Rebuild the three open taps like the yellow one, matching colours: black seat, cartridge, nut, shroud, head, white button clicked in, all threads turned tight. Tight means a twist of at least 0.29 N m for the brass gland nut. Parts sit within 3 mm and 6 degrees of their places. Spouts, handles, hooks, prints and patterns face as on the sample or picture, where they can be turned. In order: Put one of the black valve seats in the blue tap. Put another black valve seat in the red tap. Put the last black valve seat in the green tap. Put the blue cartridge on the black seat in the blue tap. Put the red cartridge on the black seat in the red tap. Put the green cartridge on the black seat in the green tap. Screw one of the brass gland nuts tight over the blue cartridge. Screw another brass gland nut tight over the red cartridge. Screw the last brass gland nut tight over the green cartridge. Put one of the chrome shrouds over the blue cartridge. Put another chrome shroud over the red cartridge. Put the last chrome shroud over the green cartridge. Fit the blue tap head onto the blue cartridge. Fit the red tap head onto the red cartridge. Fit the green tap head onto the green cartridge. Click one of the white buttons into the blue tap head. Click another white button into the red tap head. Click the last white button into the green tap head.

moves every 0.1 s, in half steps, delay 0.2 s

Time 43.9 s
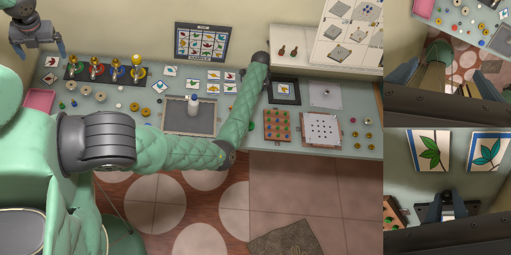C561 R612842493527596505484500599020e547788373 L405714427500600500600500509110e349559372

R402472484
R391468484e473526479
R389468485499500504500
R392460488497496509500
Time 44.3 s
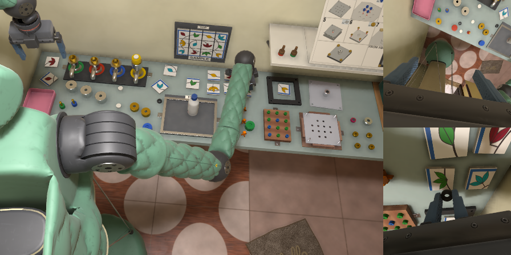C561 R593838491531595505484500599020e542795366 L405714427500600500600500509110e349559372

R392454491497494514500
R395450497495488520500
R392450499493482524500
R387456500493476524500e481506523
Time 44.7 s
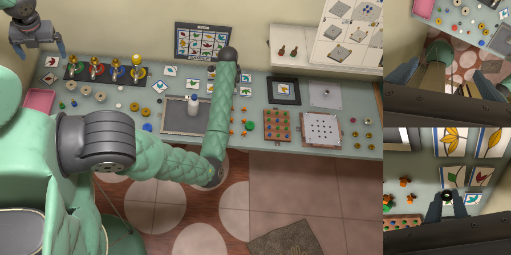C561 R571829489522597505480500598020e536799364 L405714427500600500600500509110e349559372

R384466500493472524500e481506523
R384476500492468520500
R384478502492464517500
R384478508495460511500e505490527
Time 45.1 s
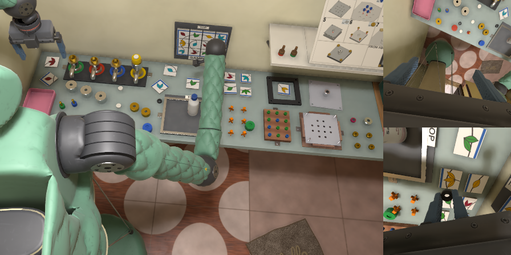C561 R548823489506600503461500592020e532801367 L405714427500600500600500509110e349559372

R387478511497458506500e547464523
R387478511500454503500e577442527
R391480512500456503500e581432539
R391478515500456503500e573426556
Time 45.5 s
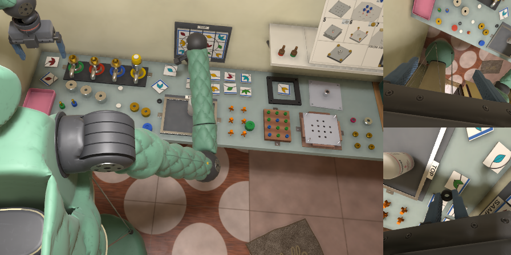C561 R521818492501600501432500574020e539795370 L405714427500600500600500509110e350559372

R390478516499454501500e545440566
R390478519499456501500e503470566
R384478522500456503500e477488570
R387476525500458503500e482478577
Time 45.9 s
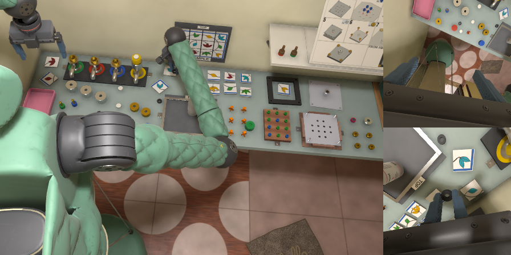C561 R502815495501600500415501552020e549784381 L405714427500600500600500509110e349559372

R390478525500462500500e478478578
R394480526500466500500
R390484528500468500500
R392486532501474501500
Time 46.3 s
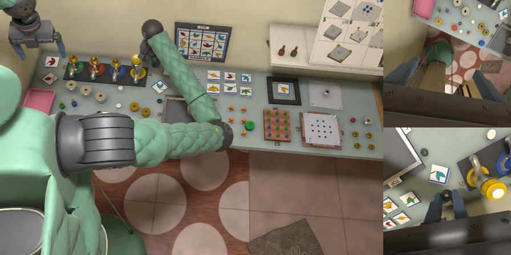C561 R479812501501600500404501527020e544781396 L405714427500600500600500509110e350559372

R390492533501478501500
R395502535500486500500
R395516535500490500500
R402534533
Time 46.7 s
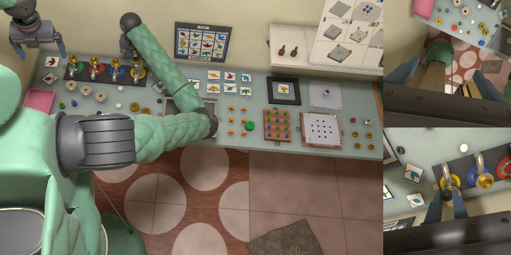C561 R457811508500600500401500511020e529783409 L405714427500600500600500509110e350559372

R414546532
R435544524
R455532515
R480514506
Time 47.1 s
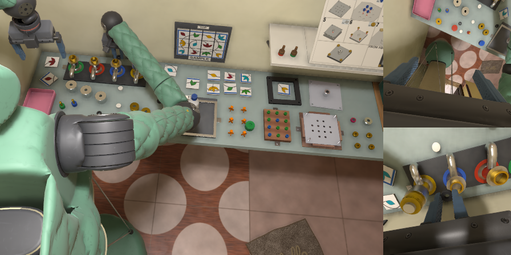C561 R439820515500600500400500509020e514786416 L405714427500600500600500509110e350559371

R492502500
hold
hold
R500508497
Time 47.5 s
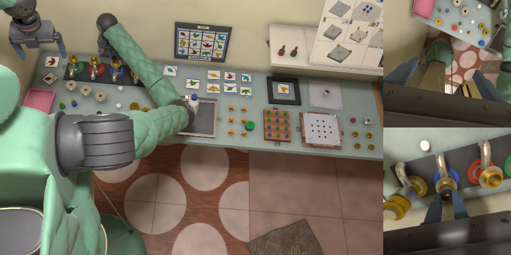C561 R437822516500600500400500509020e512787417 L405714427500600500600500509110e350559371

R500516497
R501518496
R500512497
R500510497
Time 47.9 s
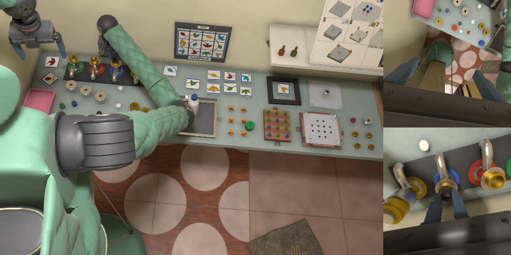C561 R437826516500600500400500509020e512788416 L405714427500600500600500509110e350559371

R499506499
hold
hold
hold
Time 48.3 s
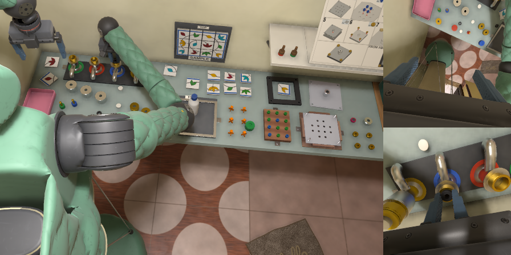C561 R437827516500600500400500509020e512788416 L405714427500600500600500509110e350559371

R499496499500500500514
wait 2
R498496496
R497490492
R495482485
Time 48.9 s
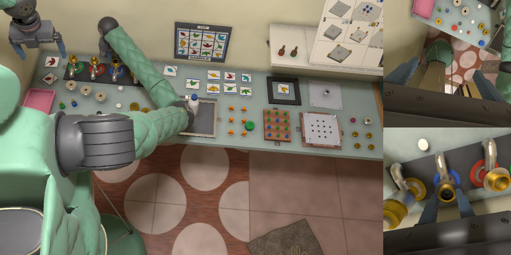C561 R437827516500600500400500509034e512788416 L405714427500600500600500509110e350559371

R491478469
R485482444
R477490420
R474498403e516520457
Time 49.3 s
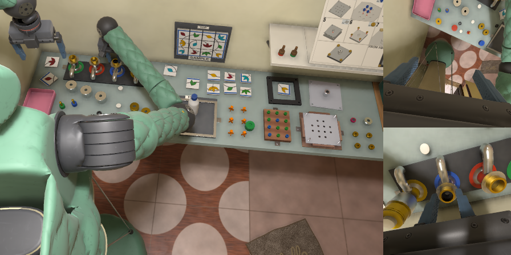C561 R436824512500600500400500509034e513789413 L405714427500600500600500509110e350559371

R472504393500500500503
R471508392
R471512392499500499504
R471514395
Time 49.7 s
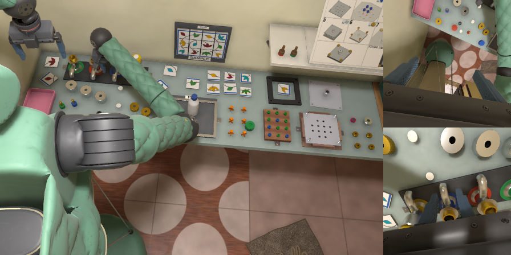C561 R430825489500600501400500509037e517795402 L405714427500600500600500509110e350559372

R471524397
R474538403
R478544416
R480544425
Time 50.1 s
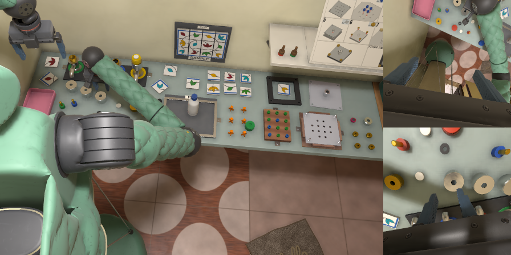C561 R425829471500600500400500509038e519800390 L405714427500600500600500509110e350559372

R485534444
R489522462
R492512479
hold
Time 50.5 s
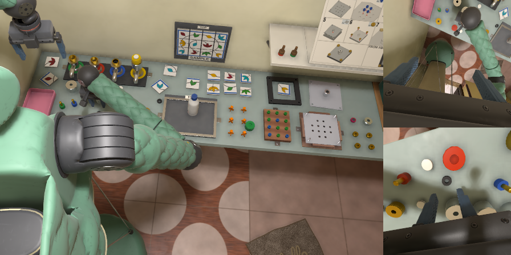C561 R421838457500600500400500509038e519803381 L405714427500600500600500509110e350559372

R498500496
hold
hold
hold
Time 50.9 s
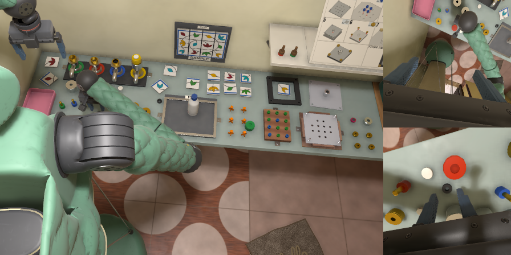C561 R421839455500600500400500509038e520803380 L405714427500600500600500509110e350559372

R499508499
R499522499
R497530497e503500500
R497530497
R499524499
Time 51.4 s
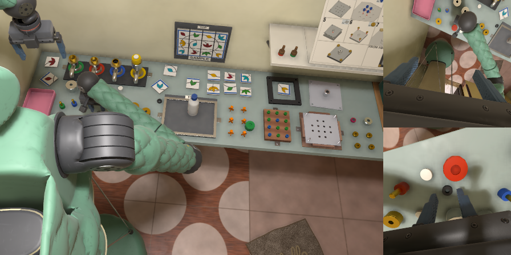C561 R421844455500600500400500509038e520804379 L405714427500600500600500509110e350559372

R499516499
R499506499501498501500
hold
R499498499500500500500
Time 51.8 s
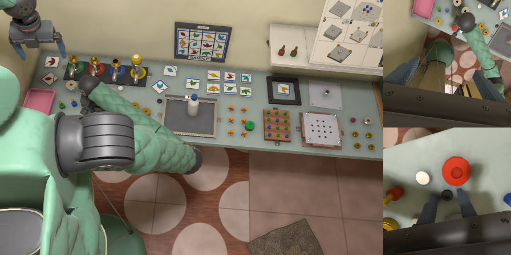C561 R421848455500600500400500509038e520804379 L405714427500600500600500509110e350559372

R499496499500500500478
hold
hold
hold
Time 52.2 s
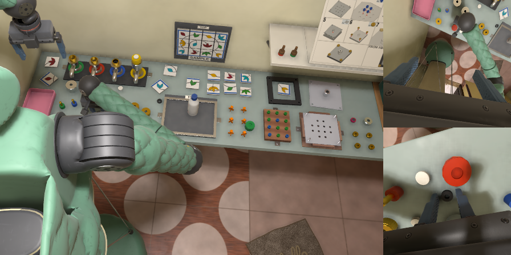C561 R421847455500600500400500508022e520804379 L405714427500600500600500509110e350559372

hold
R499498499500500500493
R499498499500500500504
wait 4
R499484499
R499468499
R497446506
R496430518
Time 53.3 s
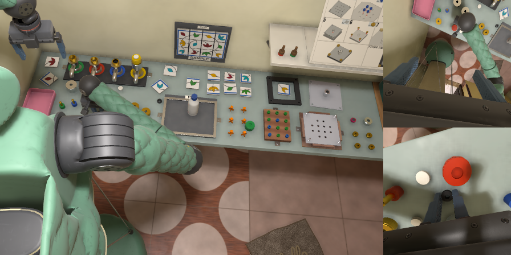C561 R421846455500600500400500508022e520804379 L405714427500600500600500509110e350559372

R491422541
R487426563
R486440581
R485458591
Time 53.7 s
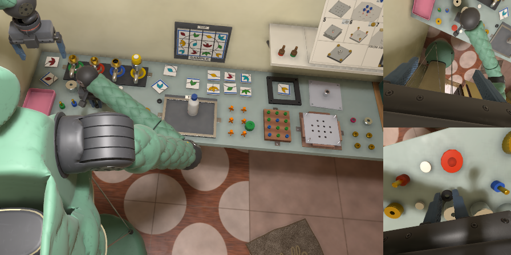C561 R420832462500600500400500508022e517802388 L405714427500600500600500509110e350559372

R482472597
R482478599
R482482602
R482482602
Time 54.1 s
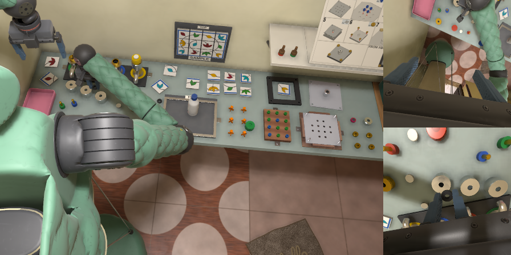C561 R416824484500600499400500508022e508798403 L405714427500600500600500509110e350559372

R482482602e455464576
R484482598
R485488591
R486500570
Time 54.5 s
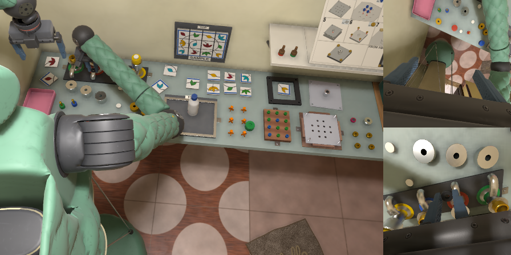C561 R414821503500600499400500508022e499791417 L405714427500600500600500509110e350559372

R491506547
R495508528
R497504511
hold
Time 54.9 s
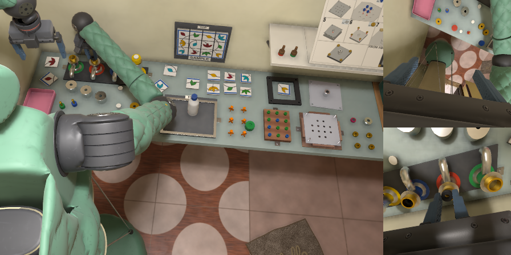C561 R412822517500600500400500508022e494788424 L405714427500600500600500509110e350559371

hold
hold
hold
hold
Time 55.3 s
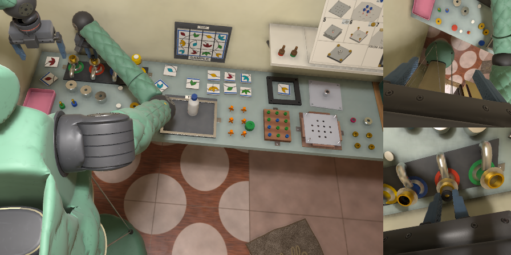C561 R412823518500600500400500508022e493788424 L405714427500600500600500509110e350559372

hold
R497498497
hold
R497496497
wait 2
R499506499
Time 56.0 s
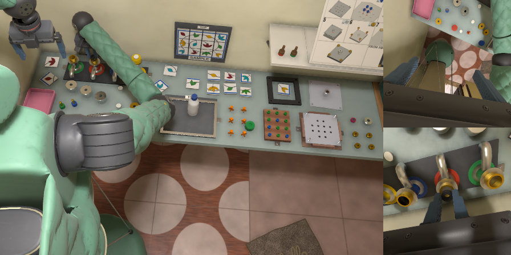C561 R411823518500600500400500508022e493788424 L405714427500600500600500509110e350559372

R499516499
R499516499
R499512499
R499508499
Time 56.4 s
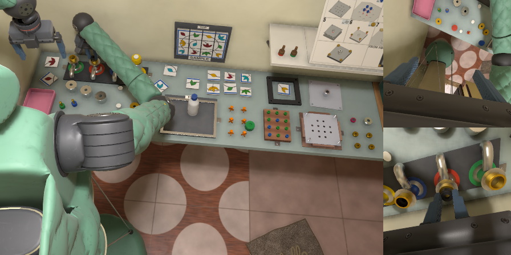C561 R411826518500600500400500508022e493788423 L405714427500600500600500509110e350559372

R498506496
hold
R499498499
hold
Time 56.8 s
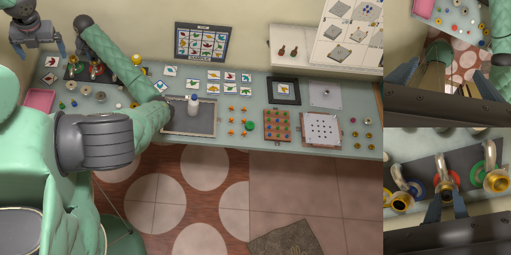C561 R411827518500600500400500508022e493789423 L405714427500600500600500509110e350559372

hold
R499498499500500500513
hold
hold
hold
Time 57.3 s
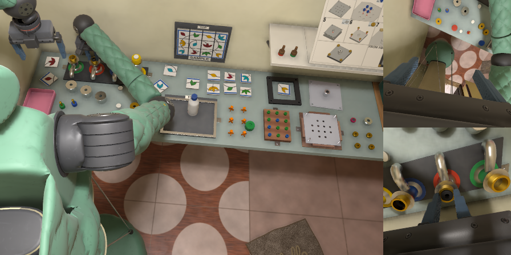C561 R411827518500600500400500508035e493789423 L405714427500600500600500509110e350559372

R501496496
R507486493501496499500
R518478487501492499500
R540478475500484500500
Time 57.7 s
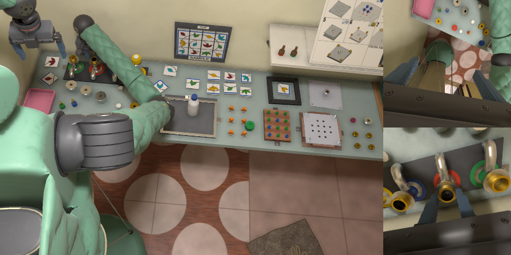C561 R412827518500600500400500508035e494789423 L405714427500600500600500509110e350559372

R563486460500476500500
R584492450500470500500
R595496444500464500500
R598496444500460500500
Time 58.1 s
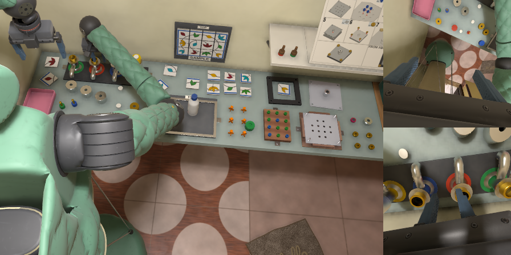C561 R424824511500600500400500492035e508788418 L405714427500600500600500509110e350559372

R599500440499454499503e610470461
R596502443499452499500
R598506441499450499500
R595506444500450500500
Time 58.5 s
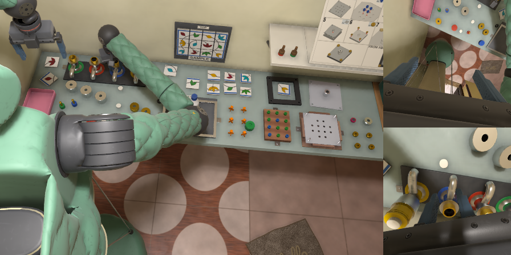C561 R445824499500600501408501461038e531783408 L405714427500600500600500509110e350559372

R596506443500448500500
R596506443497450500500
R596512443499452499500
R592526447500456500503
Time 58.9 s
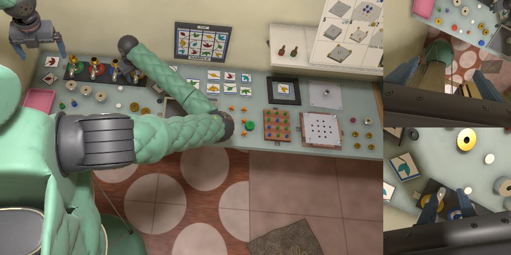C561 R468827486500600500431500427038e552773396 L405714427500600500600500509110e350559372

R585540449500462500500
R571544457500468500500
R557540463500472500500
R540530475500480500500
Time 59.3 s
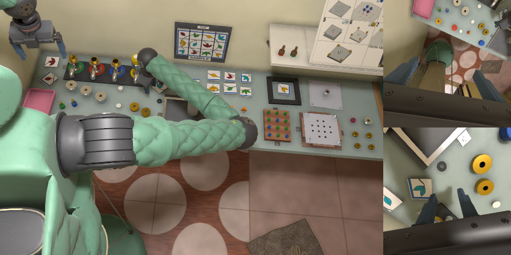C561 R483834478500600501451500413041e567763385 L405714427500600500600500509110e349559372

R528520482499488499500
R513508490499494499500
hold
R499496499
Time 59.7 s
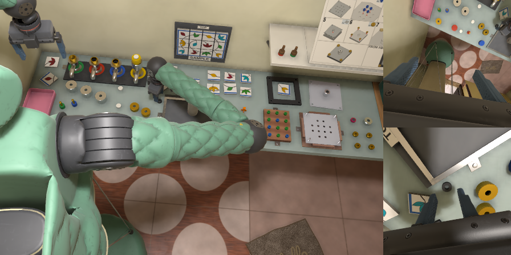C561 R490839474500600500460500408041e571759381 L405714427500600500600500509110e349559372

hold
R499500499
R499508499
R500520497
R497530497
R497532497
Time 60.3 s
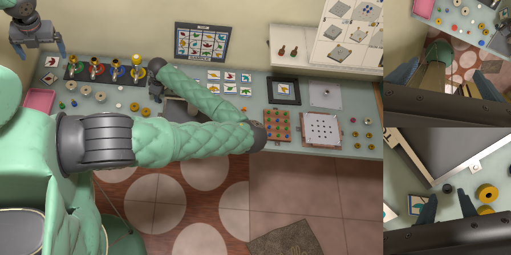C561 R490841474500600500460500408041e571760381 L405714427500600500600500509110e349559372

R499524499
R499514499
R499504499
hold
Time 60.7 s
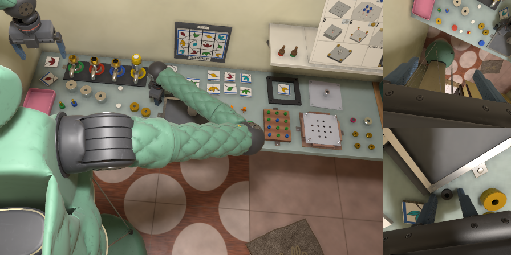C561 R490847474500600500460500408041e569762381 L405714427500600500600500509110e349559372

hold
R499496499500500500476
hold
hold
hold
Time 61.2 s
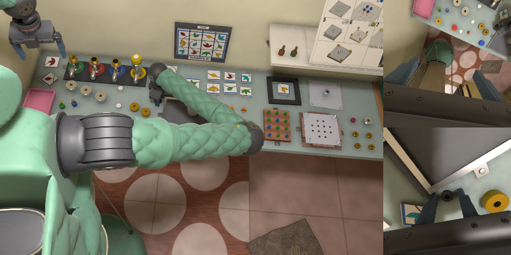C561 R490848474500600500460500408041e569763381 L405714427500600500600500509110e349559372

hold
hold
R497496497500500500494
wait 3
R499482499503502500500
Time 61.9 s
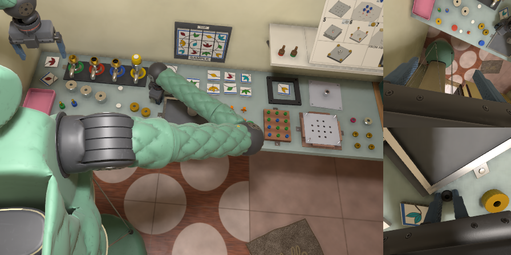C561 R490848474500600500460500408021e569763381 L405714427500600500600500509110e349559372

R494466500503506500500
R483444506500510500500
R469428512499514499500
R451416519500518500500
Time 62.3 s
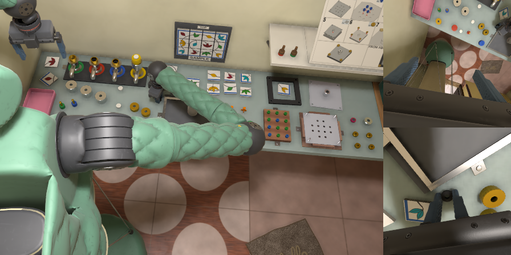C561 R488840475500600500456500410021e570761381 L405714427500600500600500509110e349559372

R437426523500522500500
R421442533500528500500
R412466537500532500500
R405482539500532500500
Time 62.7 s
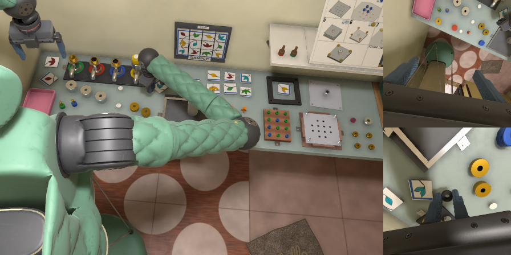C561 R474826481500600500441500420021e563765389 L405714427500600500600500509110e349559372

R399488542500534500500
R398490543500536500500
R398490543500538500500
R398490540501538499500
